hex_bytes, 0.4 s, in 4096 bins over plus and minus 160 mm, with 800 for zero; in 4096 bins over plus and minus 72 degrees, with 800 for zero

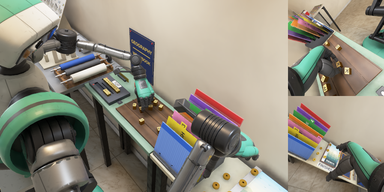R 198 493 337, 0 100 0, 82 0 58, 96, tips 15 -12 123, 21 106 124, 4 106 125, -13 107 122, -28 104 102. L -13 744 812, -1 100 0, -37 0 93, 12, tips 15 -28 125, 15 -66 126, 6 -43 74, -10 -40 66, -22 -39 60. Base. Camera 1585, 0 64 77, 100 0 0

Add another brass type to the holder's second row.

8008008008008008000008008008008008008008008008008008008008008008008007FA84A800800800F288027DC801802854802800800800800800800800800800800800800
